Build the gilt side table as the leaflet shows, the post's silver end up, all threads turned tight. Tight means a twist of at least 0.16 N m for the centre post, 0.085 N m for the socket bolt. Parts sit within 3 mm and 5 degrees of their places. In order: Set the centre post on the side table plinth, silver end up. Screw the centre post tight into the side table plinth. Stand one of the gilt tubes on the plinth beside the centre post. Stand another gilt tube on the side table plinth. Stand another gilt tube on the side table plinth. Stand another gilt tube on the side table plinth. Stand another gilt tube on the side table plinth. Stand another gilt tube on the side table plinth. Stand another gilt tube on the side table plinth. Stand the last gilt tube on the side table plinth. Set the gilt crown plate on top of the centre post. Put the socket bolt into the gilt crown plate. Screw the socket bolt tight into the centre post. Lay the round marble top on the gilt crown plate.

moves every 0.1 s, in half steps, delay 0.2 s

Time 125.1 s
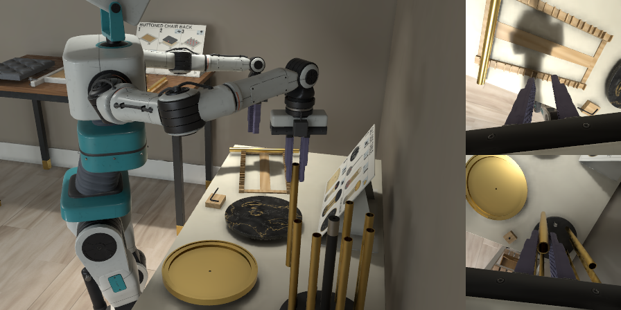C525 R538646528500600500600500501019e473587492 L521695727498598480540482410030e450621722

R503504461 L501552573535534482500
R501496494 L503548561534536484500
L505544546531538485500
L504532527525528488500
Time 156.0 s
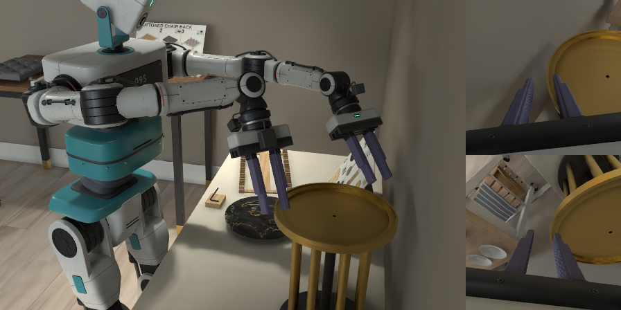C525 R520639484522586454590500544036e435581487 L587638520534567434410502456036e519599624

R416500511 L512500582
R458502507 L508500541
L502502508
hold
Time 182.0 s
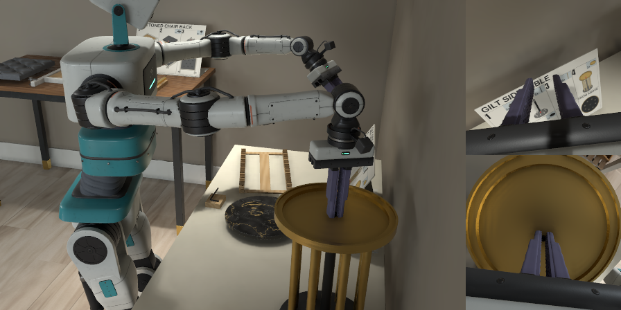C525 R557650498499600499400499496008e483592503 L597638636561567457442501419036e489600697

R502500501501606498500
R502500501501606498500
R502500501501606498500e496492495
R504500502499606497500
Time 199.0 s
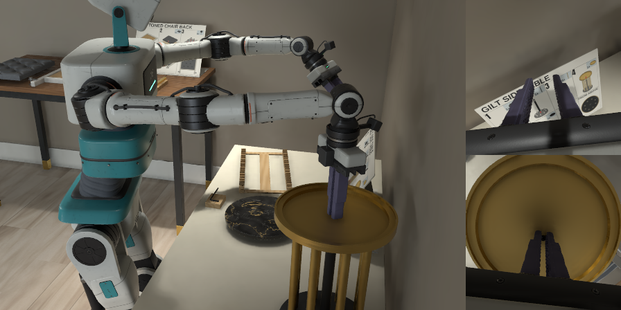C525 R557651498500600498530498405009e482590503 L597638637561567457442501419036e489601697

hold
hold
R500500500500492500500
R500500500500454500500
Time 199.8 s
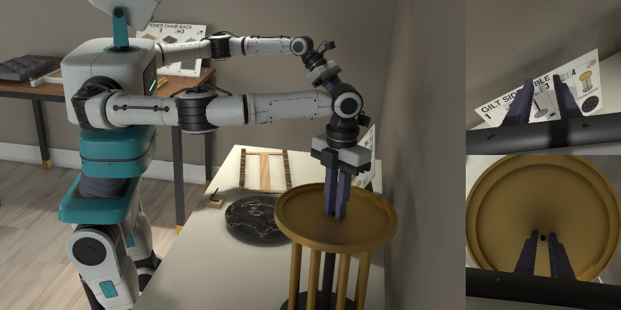C525 R557651498501600499568499427020e482590502 L597638637561567457442501419036e489601697

R500500500499394502500
R502500501500394500500
R500500500500394500500
R500500500499394502500
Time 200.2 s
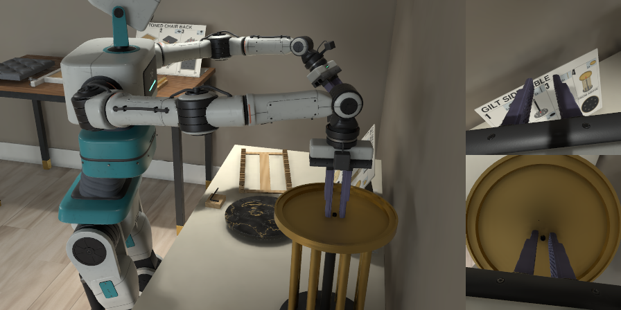C525 R557650498501600499600499499020e482591502 L597638637560567457442501419036e489601697

R500500500499394502500
R500500500500394500500
R500500500500394500500
R500500500500394500500
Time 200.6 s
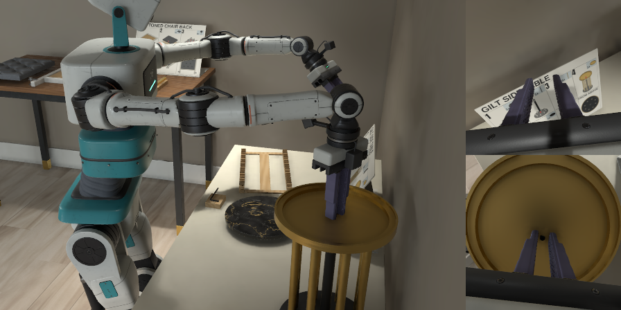C525 R557651498500600500570500572020e482591503 L597638637560567457442501419036e489601697

R500500500500394500500
R501500498499394502500
R500500500499392502500
R499500502500392500500
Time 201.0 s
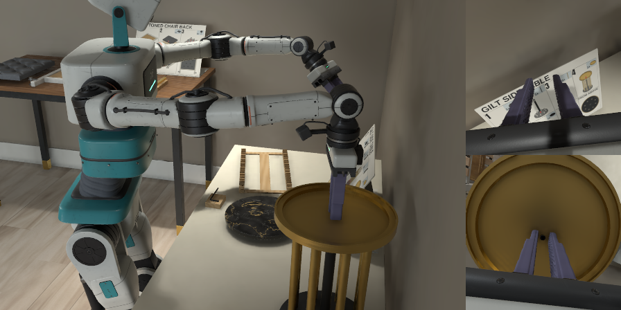C525 R557651498500600500496500600020e482592502 L597638637561567457442501419036e489601697

R500500500500394500500
R500500500499394502500
R500500500499394502500
R500500500501394503500
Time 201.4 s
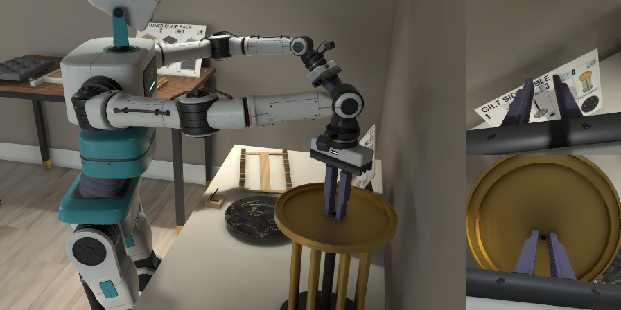C525 R557650498500600500424500565020e482592503 L597638636561567457442501419036e489601697

R498500499501394503500
R500500500500394500500
R500500500500394500500
R500500500499394502500
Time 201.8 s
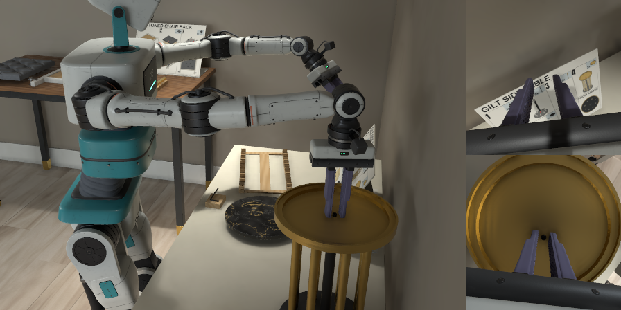C525 R557650498499600499400499490020e483592504 L597638637560567457442501419036e489601697

R500500500499394502500
R500500500499394502500
R500500500500400500480
R500500500500438500500
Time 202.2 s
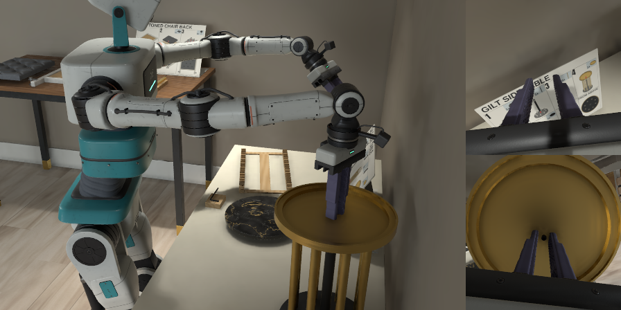C525 R557650498500600499439499421020e483592504 L597638637560567457442501419036e489601697

hold
hold
R500500500500500500500
hold
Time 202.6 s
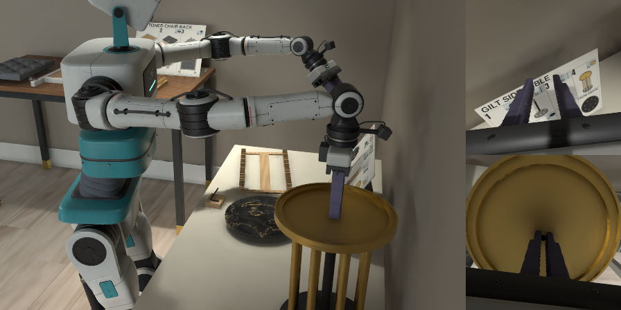C525 R557650498500600498472498404009e482592503 L597638637561567457442501419036e489601697

R500500500500508500500
R500500500500546500500
R500500500500584500500
R500500500500602500500
R500500500501606498500
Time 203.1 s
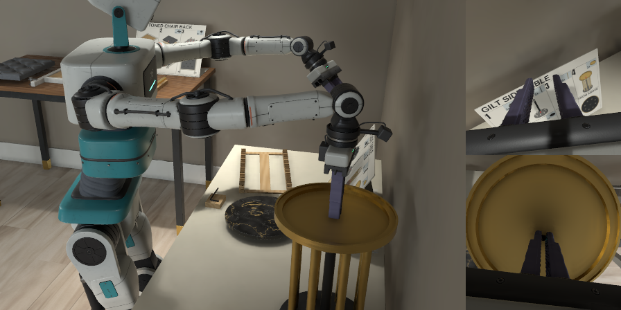C525 R557650498500600498458498409008e482592503 L597638637561567457442501419036e489601697

R499500502501606498500
R501500503501606498500e500492500
R502500501500606500500
R502500501501606498500
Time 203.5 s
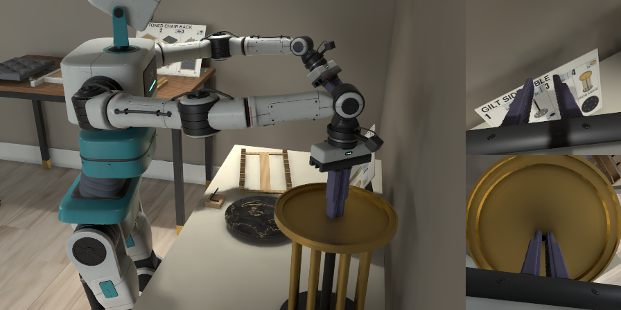C525 R557650498499600499406499466008e483592504 L597638637561567457442501419036e489601697

R502500501499606497500
R502500501501606498500
R502500501501606498500
R502500501501606498500
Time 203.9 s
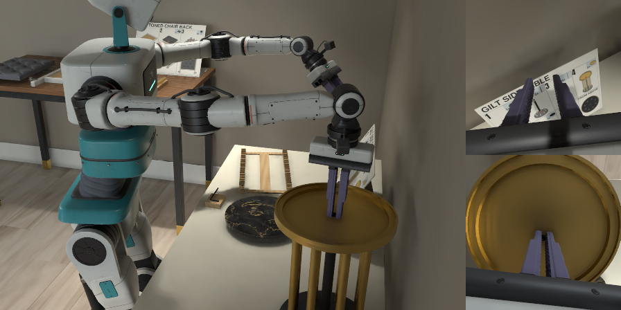C525 R557650498499600499411499545008e483591504 L597638636561567457442501419036e489601697

R502500501499606497500
R502500501499606497500
R502500501501606498500
R502500501501608498500
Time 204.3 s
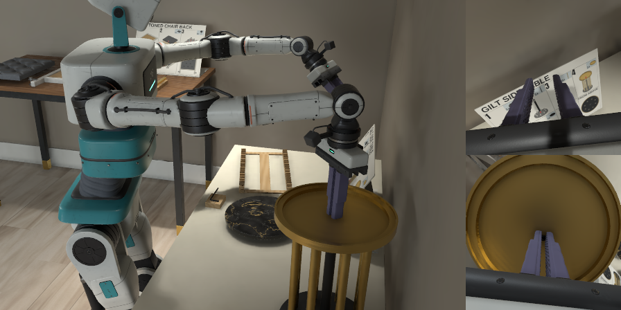C525 R556651498500600500471500596008e482591503 L597638636561567457442501419036e489601697

R502500501501608498500
R503500499501606498500
R503500499501606498500
R502500501501606498500
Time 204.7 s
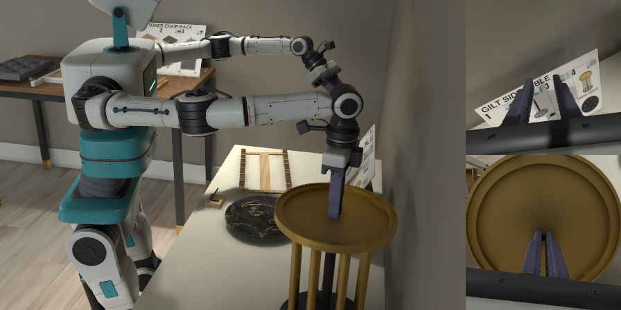C525 R557651498501600500550500586008e482591502 L597638636561567457442501419036e489601697

R503500499501606498500
R503500499500606500500
R502500501498606499500
R501500498499606497500
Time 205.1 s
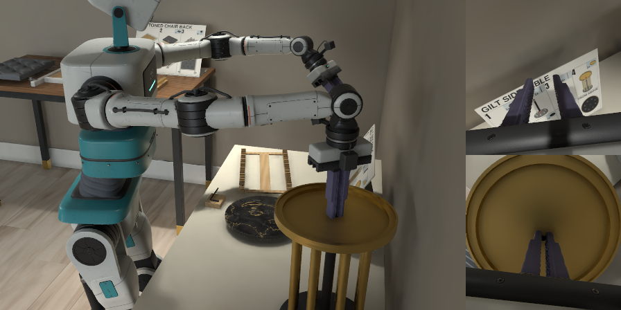C525 R557651498501600500597499523008e482591502 L597638636561567457442501419036e489601697

R501500498501608498500
R500500500501608498500
R500500500500606500500e503492506
R501500498500598500500
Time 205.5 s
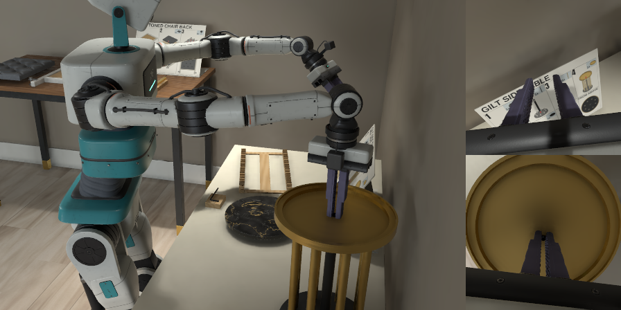C525 R557651498501600499584499445008e482591502 L597638637561567457442501419036e489601697

R500500500500562500500
hold
hold
hold
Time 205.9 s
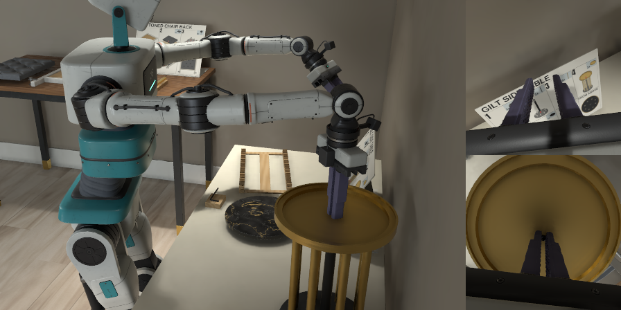C525 R557651498500600499532499405008e482590503 L597638637561567457442501419036e489601697

R500500500500500500512
hold
hold
hold
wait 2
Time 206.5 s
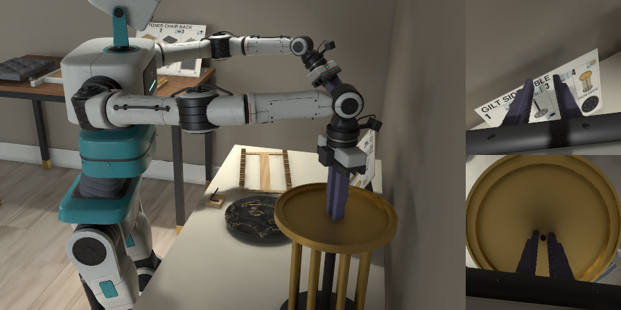C525 R557651498500600499531499405020e482590503 L597638637560567457442501419036e489601697

R500500500500478500500
R500500500500438500500
R500500500500410500500
R500500500500402500500
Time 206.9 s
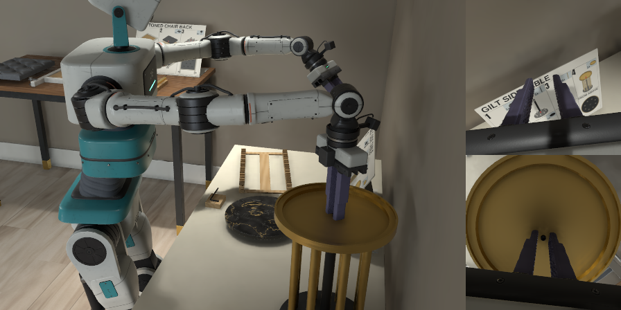C525 R557651498500600499543499410020e482590503 L597638637561567457442501419036e489601697

R500500500500402500500
R500500500500402500500
R500500500499402502500
R500500500499402502500
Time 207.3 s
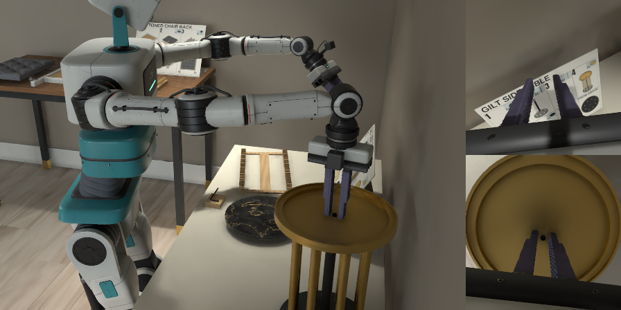C525 R557650498501600499593499462020e481590502 L597638637561567457442501419036e489601697

R502500501500400500500
R500498500500400500500
R500498500500402500500
R500500500500402500500
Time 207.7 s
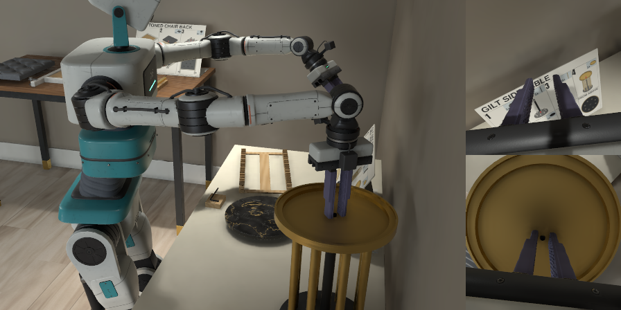C525 R557651498501600500593499536020e482591502 L597638637561567457442501419036e489601697

R500500500500402500500
R501500498499402502500
R500500500500424500480
R501500503500464500500
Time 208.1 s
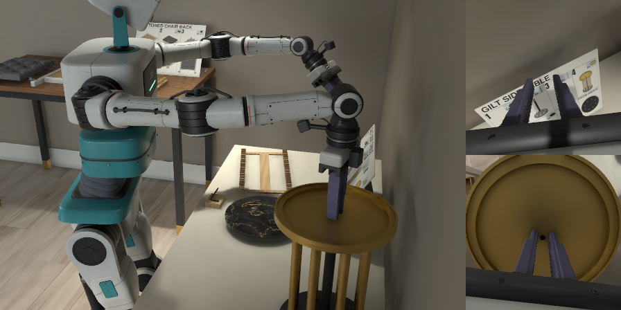C525 R557650498500600500543500590020e482591502 L597638637561567457442501419036e489601697

hold
hold
hold
hold
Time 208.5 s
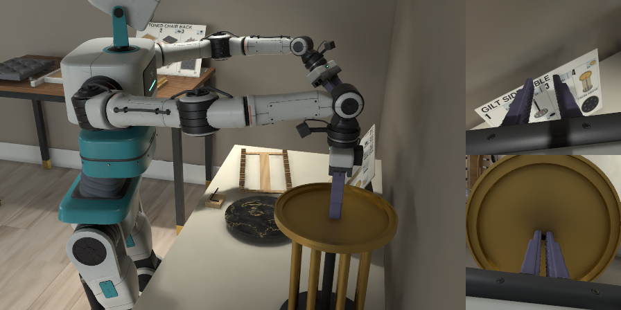C525 R557650498500600500519500598009e482591503 L597638636561567457442501419036e489601697

R500500500501522498500
R502500501501562498500
R502500501501590498500
R502500501500598500500
R502500501501600498500
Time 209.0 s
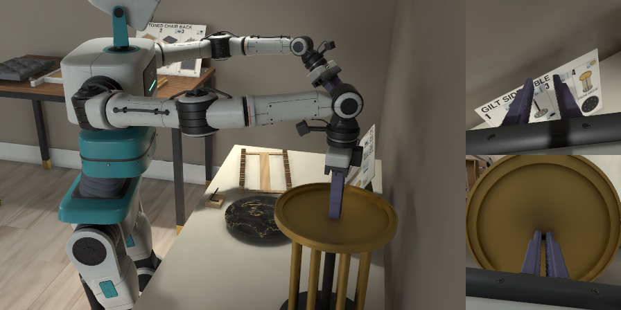C525 R557650498501600500540500592008e482591502 L597638636561567457442501419036e489601697

R502500501501600498500
R502500501501600498500
R501500503500600500500
R502500501501598498500e500492500
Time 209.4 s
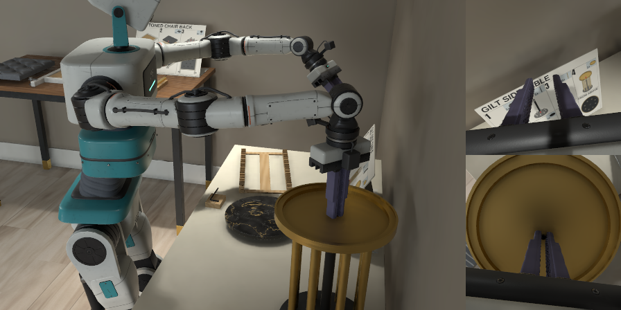C525 R557650498501600499592499540009e482591502 L597638636561567457442501419036e489601697

R502500501501598498500
R502500501501600498500
R502500501501600498500
R502500501501600498500
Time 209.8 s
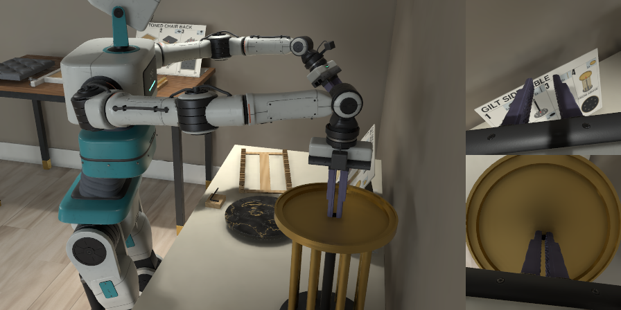C525 R557650498501600499594499466008e482590502 L597638637561567457442501419036e489601697

R502500501500600500500
R502500501500578500500
R500500500498538499500
hold
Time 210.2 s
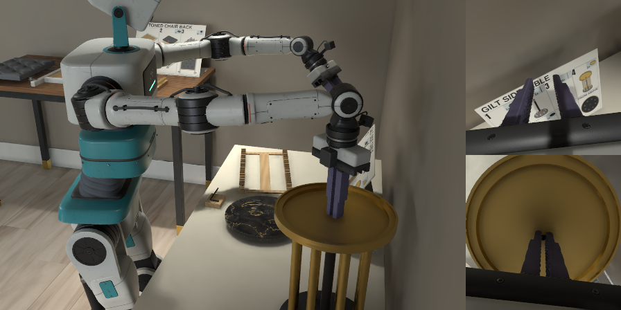C525 R557650498500600499546499411008e482590503 L597638636561567458442501419036e489601697

R498500499500502500500
hold
R498500499500502500511
hold
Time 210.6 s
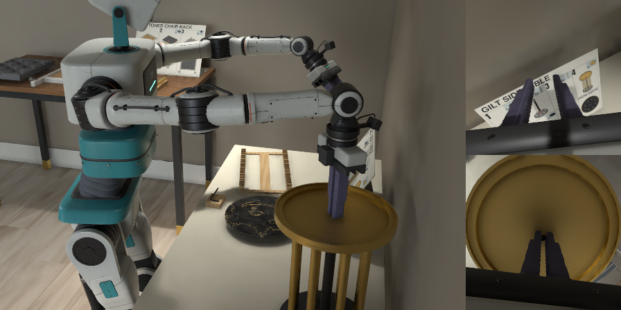C525 R557650498501600498530498405009e482590503 L597638637560567457442501419036e489601697

hold
hold
hold
hold
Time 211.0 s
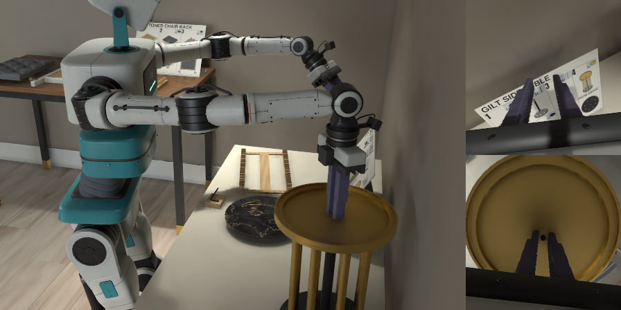C525 R557650498501600498530498405020e482590503 L597638637560567457442501419036e489601697

R502500501500476500500
R502500501500434500500
R500500500499406502500
R500500500499398502500
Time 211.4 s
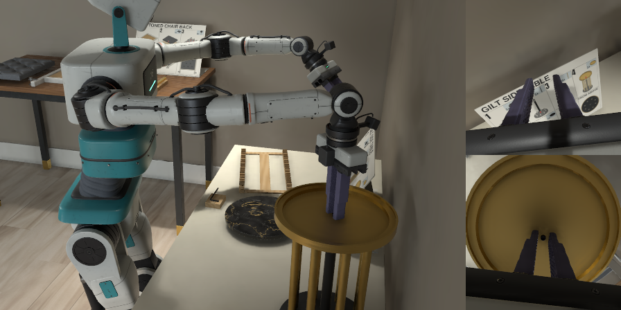C525 R557650498501600498543498410020e482590502 L597638637560567457442501419036e489601697

R500500500500398500500
R500500500500398500500
R500502500499398502500
R500502500499396502500
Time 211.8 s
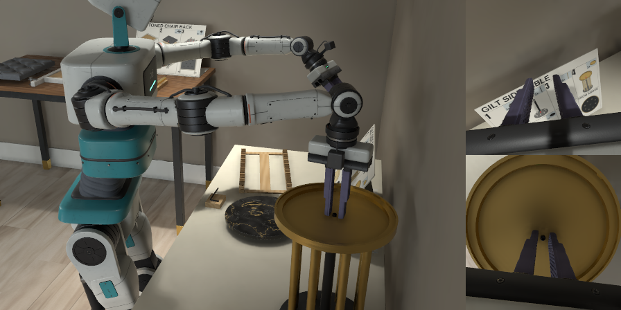C525 R557650498501600499594498465020e481591502 L597638637560567457442501419036e489601697

R500500500500420500480
R500498500500462500500
hold
hold
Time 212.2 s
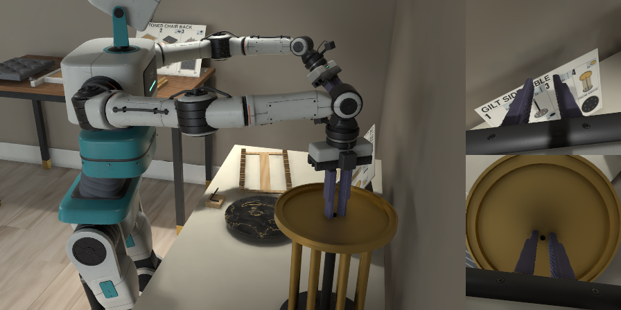C525 R557650498501600499596499529020e481591502 L597638637560567457442501419036e489601697

hold
hold
R502502501500524500500
R502502501501566498500
R502502501501594498500
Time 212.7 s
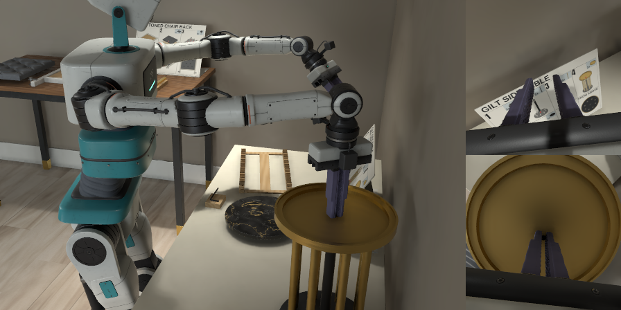C525 R557650498501600499595500530008e481591502 L597638636561567457442501419036e489601697

R503500499501604498500
R502502501500606500500
R503500499501604498500
R501500498501604498500
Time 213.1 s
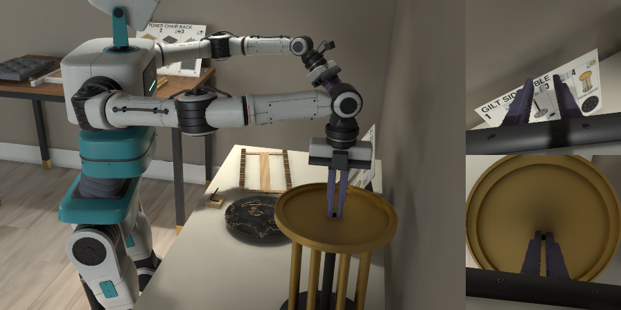C525 R557650498501600499595499470009e482591502 L597638637561567457442501419036e489601697

R501500498501604498500
R500502500498580499500
R500502500498538499500
R500502500500510500500
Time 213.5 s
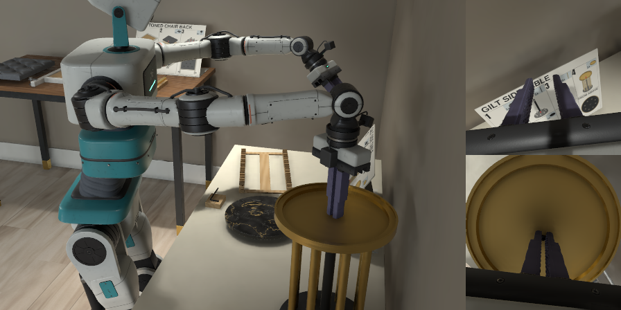C525 R557650498501600499546499411008e482591503 L597638637561567457442501419036e489601697

hold
hold
R500502500500502500516
hold
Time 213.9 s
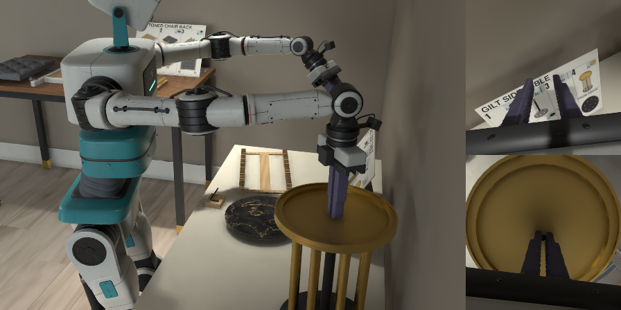C525 R557650498501600498531498405008e482591503 L597638637561567457442501419036e489601697

hold
hold
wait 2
R500486500 L488500489
R500466500 L467500468
